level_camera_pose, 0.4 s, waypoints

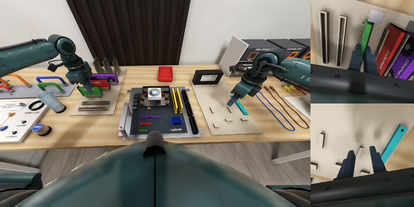R 371 376 328, 0 100 0, 80 0 59, 32. L -335 360 402, 0 100 0, -3 0 100, 7. Base. Head 0 50. Camera 425, 0 77 64, 100 0 0
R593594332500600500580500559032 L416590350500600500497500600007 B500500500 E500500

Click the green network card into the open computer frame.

R605595336500600500598500519032 L416590350500600500497500600000
